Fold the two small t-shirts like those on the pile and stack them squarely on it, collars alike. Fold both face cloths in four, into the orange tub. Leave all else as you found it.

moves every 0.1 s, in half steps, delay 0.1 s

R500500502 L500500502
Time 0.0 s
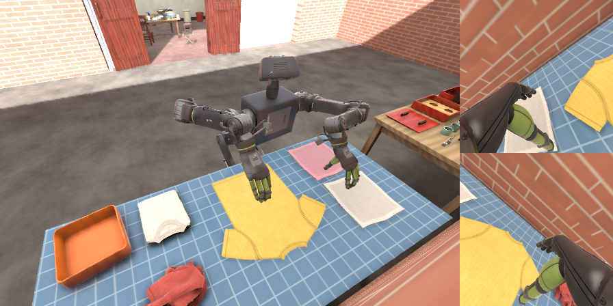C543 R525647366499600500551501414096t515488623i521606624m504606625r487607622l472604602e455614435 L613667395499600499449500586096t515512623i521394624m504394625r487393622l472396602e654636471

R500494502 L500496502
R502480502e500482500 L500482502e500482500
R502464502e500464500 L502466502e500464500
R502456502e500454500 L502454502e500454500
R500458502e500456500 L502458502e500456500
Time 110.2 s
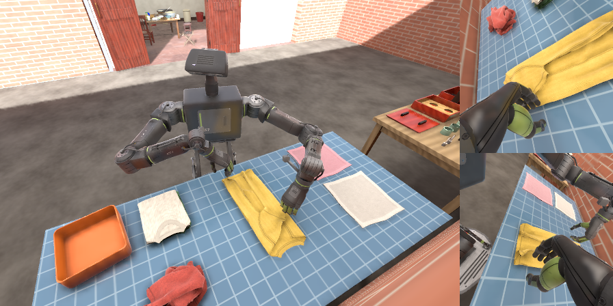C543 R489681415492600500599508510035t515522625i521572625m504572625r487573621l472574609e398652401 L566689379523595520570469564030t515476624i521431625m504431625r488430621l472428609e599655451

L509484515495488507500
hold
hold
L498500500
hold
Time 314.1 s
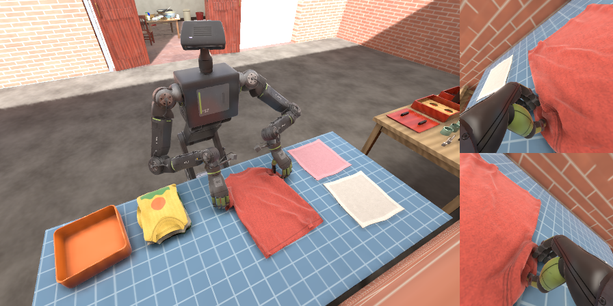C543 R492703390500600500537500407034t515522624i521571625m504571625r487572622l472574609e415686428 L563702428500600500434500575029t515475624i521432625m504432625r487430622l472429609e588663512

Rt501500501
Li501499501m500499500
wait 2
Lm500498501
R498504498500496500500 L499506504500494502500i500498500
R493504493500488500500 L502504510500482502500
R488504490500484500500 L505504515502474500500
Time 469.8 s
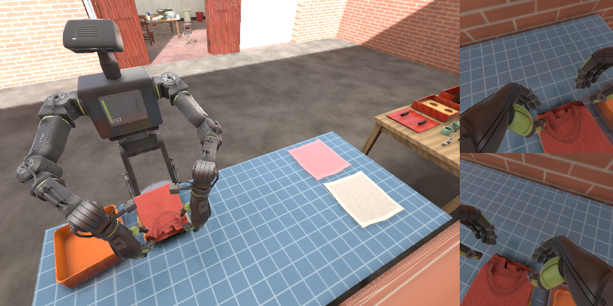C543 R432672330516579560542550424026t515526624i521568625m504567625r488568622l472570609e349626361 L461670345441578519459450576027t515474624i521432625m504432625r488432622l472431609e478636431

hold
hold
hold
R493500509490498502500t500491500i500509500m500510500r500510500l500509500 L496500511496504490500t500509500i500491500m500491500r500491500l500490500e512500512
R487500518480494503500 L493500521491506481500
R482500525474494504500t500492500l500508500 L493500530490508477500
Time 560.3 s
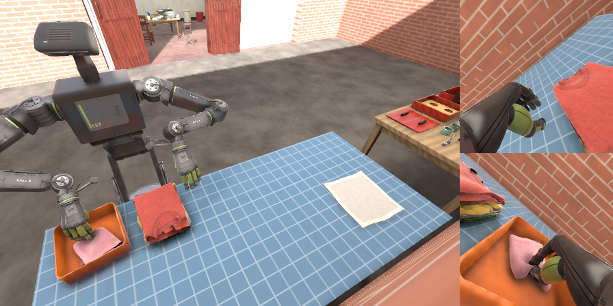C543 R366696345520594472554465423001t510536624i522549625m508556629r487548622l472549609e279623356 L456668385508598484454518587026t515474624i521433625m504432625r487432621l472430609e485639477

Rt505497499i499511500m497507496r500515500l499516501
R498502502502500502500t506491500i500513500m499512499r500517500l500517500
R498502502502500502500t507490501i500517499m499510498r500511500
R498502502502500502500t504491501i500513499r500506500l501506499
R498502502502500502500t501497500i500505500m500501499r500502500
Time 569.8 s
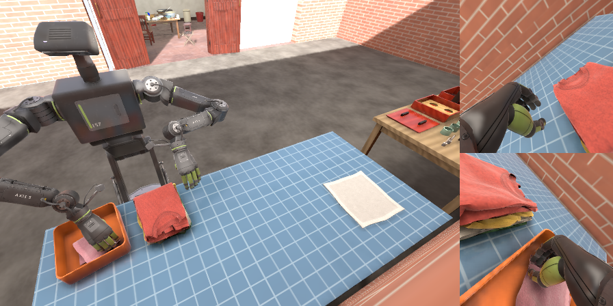C543 R386702343504600505582499442013t515532625i521560626m504561625r487562622l472563609e297616350 L457668385508598484454518587026t515474624i521433625m504432625r487432621l472430609e485639477

Rt500507499i500492499m500495500r500495500l500495500
R496506503t500508499i500492499m500495500r500495500l500495500
Rt500503499i500492499m500494500r500495500l500495500
Ri500496499m500494500r500494500l500495500
Rm500493499r500494500l500495500
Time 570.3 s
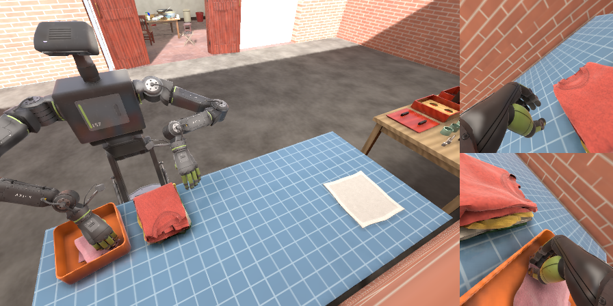C543 R386701343505600505582499442006t515534626i522554627m504555626r487555622l472555609e297616350 L457668385508598484454518587026t515474624i521433625m504432625r487432621l472430609e485639477

Ri499499499m500493499r500494500l500495500
Rt500506499i500499500m500498499r500494499
Rt501518495i499491497m501496498
Rt503530489i498485494m501493496
Rt504536484i498480491m501491495
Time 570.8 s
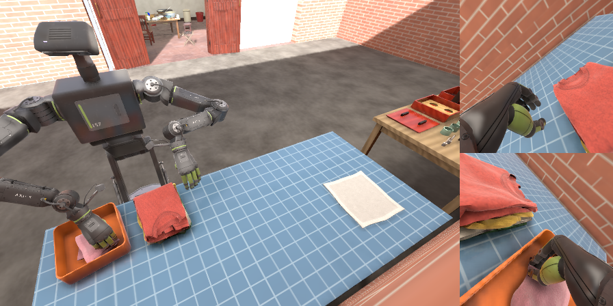C543 R386701343504600505582499442002t515534625i521551626m504552626r487548622l472549609e297616350 L457668385508598484454518587026t515474624i521433625m504432625r487432621l472430609e485639477

hold
Ri502480491
Rm500492496
hold
hold
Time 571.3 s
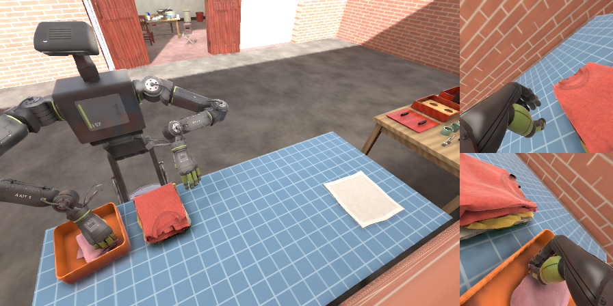C543 R386701343504600505582499442000t517536625i521551626m504549624r487547621l472549609e297616350 L457668385508598484454518587026t515474624i521433625m504432625r487432621l472430609e485639477

hold
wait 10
R494494501
R492482501
R492472499
R492466499t502533484
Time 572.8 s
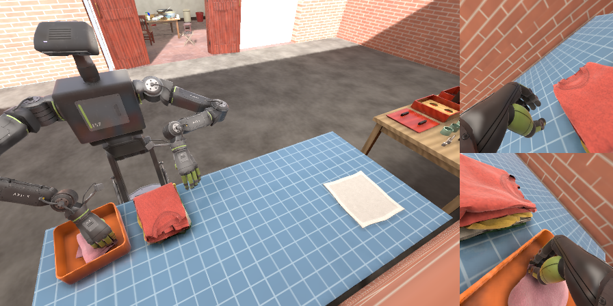C543 R385699343504600506582500442000t517536625i521551626m503548624r487547621l472549609e296613350 L457668385508598484454518587026t515474624i521433625m504432625r487432621l472430609e485639477

R490462502
R490460500
R490458500502500502500
R488458500504502501500e489460506
R486456500504502501500
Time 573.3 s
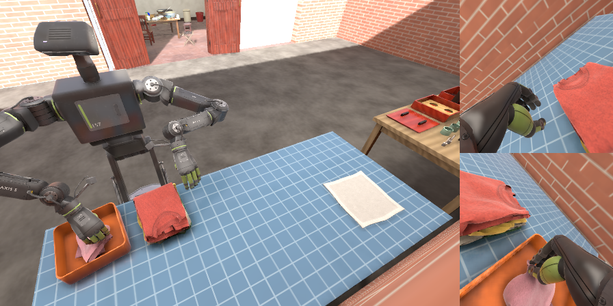C543 R382688343504600506582501442000t517536625i521551626m503548624r487547621l472549609e291605351 L457668385508598484454518587026t515474624i521433625m504432625r487432621l472430609e485639477

R486456500506504501500
R486458500508504501500
R486462500508506501500
R486464500508506501500
R488466500510506500500
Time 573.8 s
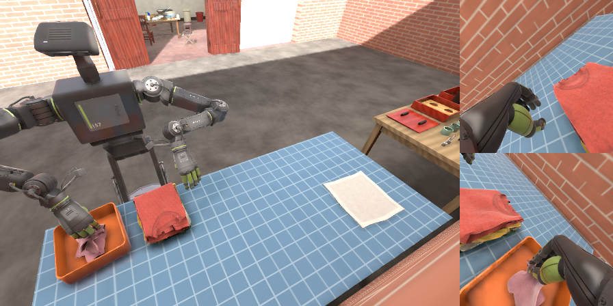C543 R379677343504599513579505438000t517536625i521551626m503548624r487547621l472549609e286597354 L457668385508598484454518587026t515474624i521433625m504432625r487432621l472430609e485639476

R488468500510506498500
R490474502508506499500e487482508
R492486503
R496496503
hold
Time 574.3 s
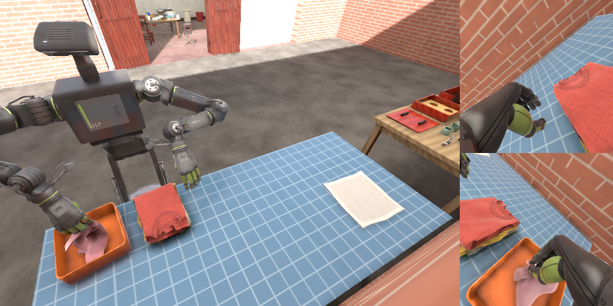C543 R376670343505598519576509436000t516536625i521551626m503548624r487547621l472549609e284594355 L457668385508598484454518587026t515474624i521433625m504432625r487432621l472430609e485639477

hold
R500502500
hold
hold
hold
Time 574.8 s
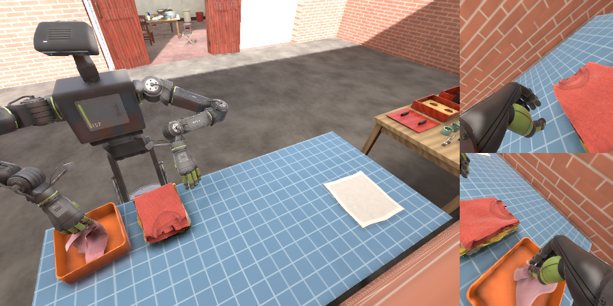C543 R376670343505598519576509436000t516536625i521551626m503548624r487547621l472549609e284594355 L457668385508598484454518587026t515474624i521433625m504432625r487432621l472430609e485639477

hold
hold
hold
hold
hold
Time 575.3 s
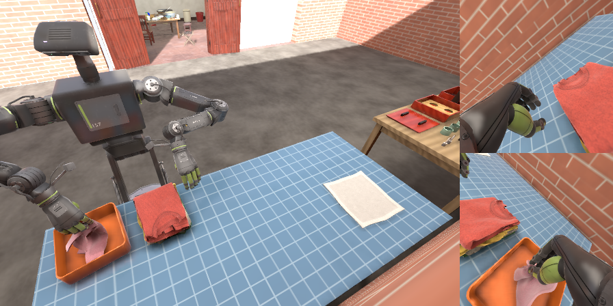C543 R376670343505598519576509436000t516536625i521551626m503548624r487547621l472549609e284594355 L457668385508598484454518587026t515474624i521433625m504432625r487432621l472430609e485639477

hold
hold
hold
hold
hold
R496482499500502500500
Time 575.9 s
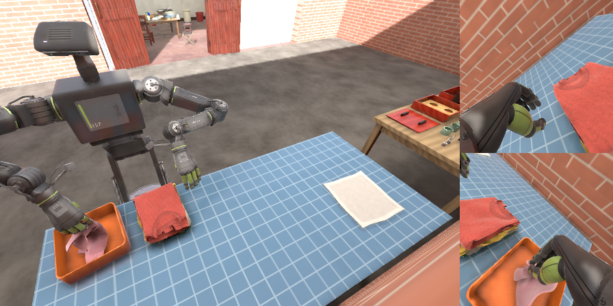C543 R376670343505598519576509436000t516536625i521551626m503548624r487547621l472549609e284594355 L457668385508598484454518587026t515474624i521433625m504432625r487432621l472430609e485639477

R493462497502502498500
R493452497501502496500
R493450495499504494500
R495446495499504494500
R497442494501502494500e484480515
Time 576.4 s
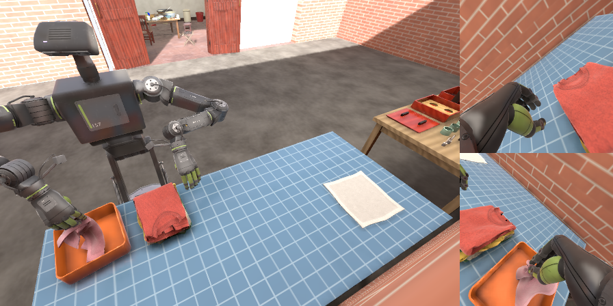C543 R375657341509598518574506433000t516536625i521551626m503548624r487547621l472549609e279591358 L456668385508598484454518587026t515474624i521433625m504432625r487432621l472430609e485639477

R499440494501502494500
R501438492499504492500
R503436491499504492500
R505438493499502492500
R509438494498502490500
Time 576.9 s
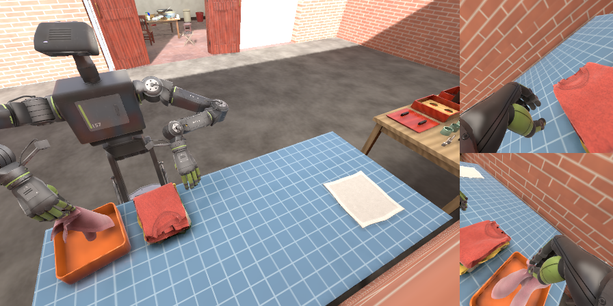C543 R376640339517597518573500431000t516536625i521551626m503548624r487547621l472549609e275587362 L456668385508598484454518587026t515474624i521433625m504432625r487432621l472430609e485639476

R513440494498502490500e499482506
R519440493498502490500e507478505
R525442492498502488500e511482502
R527446493498502488500e514486500
R530450495496500488500e516484497
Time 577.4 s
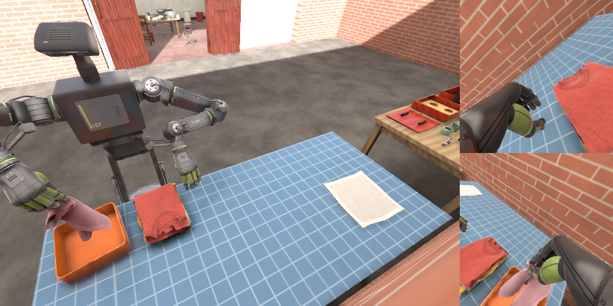C543 R382624336527595516571492430000t516537625i521552626m503548624r487547621l472549609e277582363 L457668385508598484454518587026t515474624i521433625m504432625r487432621l472430609e485639476

R530454495496500490500
R530456495496502490500
R528462495496502490500
R526466496496500490500
R514482498
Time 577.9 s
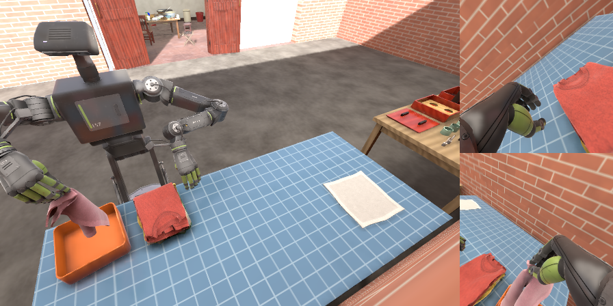C543 R391613334535593512570483430000t516537625i521552626m503549624r487547621l472549609e282578362 L457668385508598484454518587026t515474624i521433625m504432625r487432621l472430609e485639477

R504494499
hold
hold
R498502502
hold
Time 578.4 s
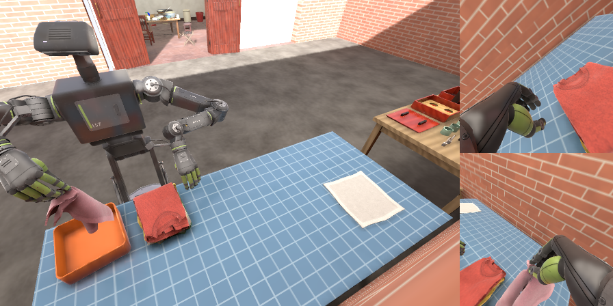C543 R391612334535593512569483430000t516537625i521552626m503549624r487547621l472549609e282578361 L457668385508598484454518587026t515474624i521433625m504432625r487432621l472430609e485639477

R498502502
hold
R498502502
hold
hold
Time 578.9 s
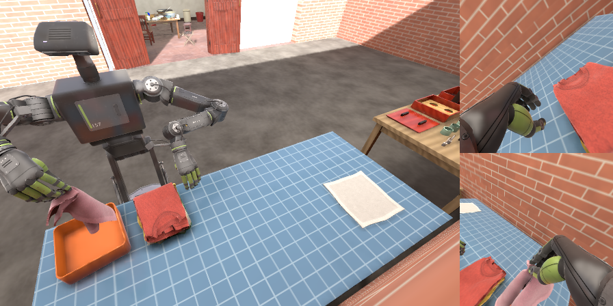C543 R391612334535593512569483430000t516537625i521552626m503549624r487547621l472549609e282578361 L457668385508598484454518587026t515474624i521433625m504432625r487432621l472430609e485639477

R498500502
hold
hold
hold
B500504500
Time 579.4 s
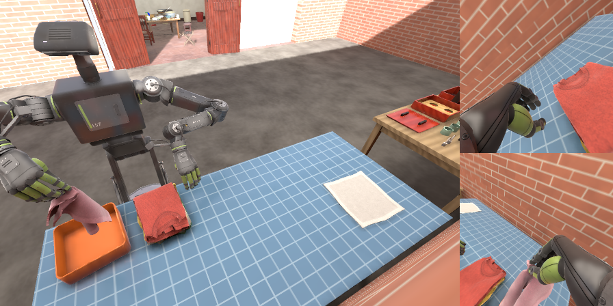C543 R391612334535593512569483430000t516537625i521552626m503549624r487547621l472549609e282578362 L457668385508598484454518587026t515474624i521433625m504432625r487432621l472430609e485639477

B500511500
B500518500
B500525500
B500533500
B501539501
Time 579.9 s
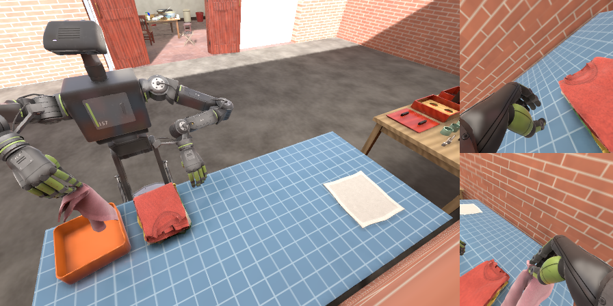C543 R400612339536593512569483430000t516537625i521552626m503549624r487547621l472549609e292578366 L466668390509598484454518587026t515474624i521433625m504432625r487432621l472430609e495639481

B501544501
B500550500
B500554500
B501558501
B501561501
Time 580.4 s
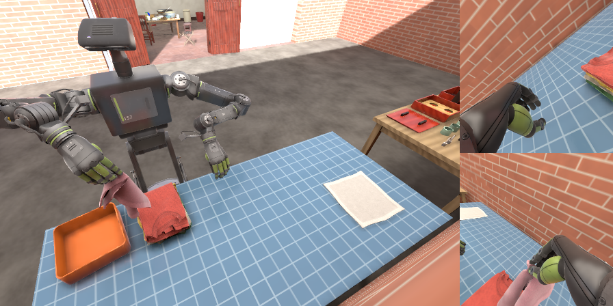C543 R426612351535593512570483430000t516537625i521552626m503549624r487547621l472549609e317578378 L491668402508598484454518587026t515474624i521433625m504432625r487432621l472430609e519639494

B500564500
B500564500
B501565501
B501564501
B501563500
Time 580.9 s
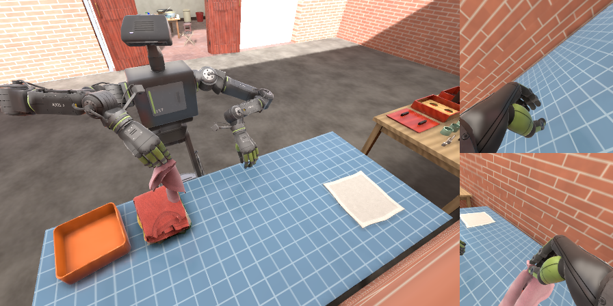C543 R458612367535593513570483430000t516537625i521552626m503549624r487547621l472549609e349578394 L523668418508598484453518587026t515474624i521433625m504432625r487432621l472430609e551639510

B500561500
B500558501
B500554501
B501549500
B501544500
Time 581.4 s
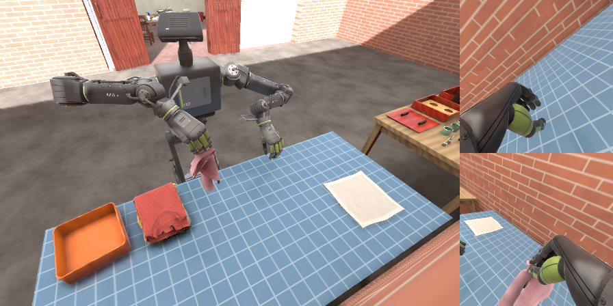C543 R486612381535593512570483431000t516537625i521552626m503549624r487547621l472549609e377578407 L551668432508598484453518587026t515474624i521433625m504432625r487432621l472430609e579639523

B500539500
B500532500
B500525500
B500518501
B500511500
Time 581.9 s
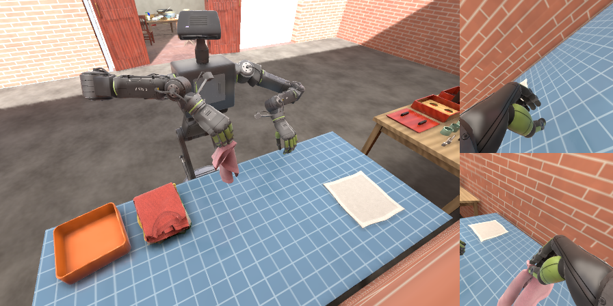C543 R501612388535593513570483431000t516537625i521552626m503549624r487547621l472549609e391578414 L566668439508598484453518587026t515474624i521433625m504432625r487432621l472430609e593639531

hold
hold
hold
hold
hold
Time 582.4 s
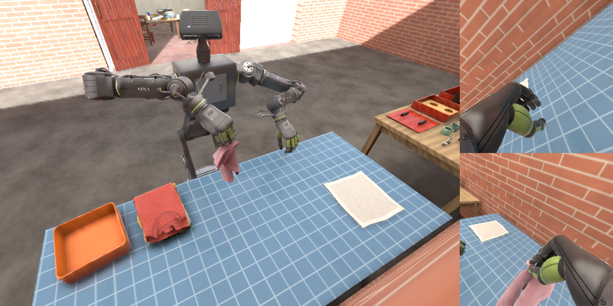C543 R501612388535593513570483431000t516537625i521552626m503549624r487547621l472549609e392578415 L566668439508598484453518587026t515474624i521433625m504432625r487432621l472430609e594639531

hold
hold
hold
hold
hold
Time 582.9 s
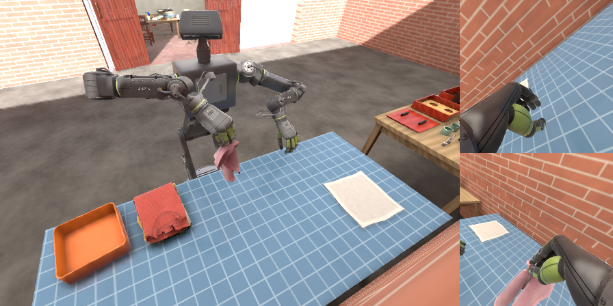C543 R501612388535593513570483431000t516537625i521552626m503549624r487547621l472549609e392578415 L566668439508598484453518587026t515474624i521433625m504432625r487432621l472430609e594639531

hold
hold
hold
hold
hold
